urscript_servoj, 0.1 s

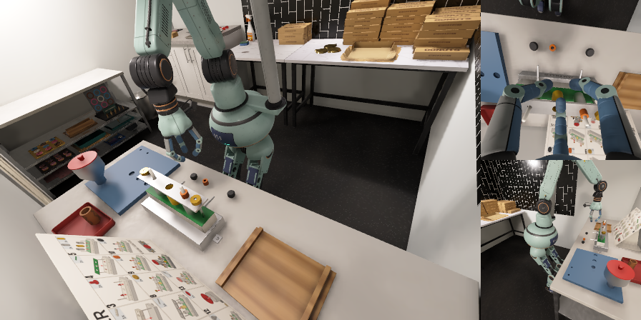R joints -26 9 117 -5 47 -40, 353 175 1002, 0 0 -100, 36 93 0, 31, tips 0 -23 146, 21 12 146, -20 12 146. Torso joints 270. Base. Camera 616 687 1397, -52 -56 -65, -62 77 -17
servoj([-0.4554, 0.1555, 2.0438, -0.0845, 0.8162, -0.6916])
rq_move(199)
set_thumb([0.000, -0.023, 0.146])
set_index([0.021, 0.012, 0.146])
set_middle([-0.020, 0.012, 0.146])
set_torso([0.270])
set_base([0.000, 0.000, 0.0000])

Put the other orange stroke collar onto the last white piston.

servoj([-0.4288, 0.1499, 2.1879, -0.0973, 0.6803, -0.6222])
set_middle([-0.020, 0.011, 0.146])
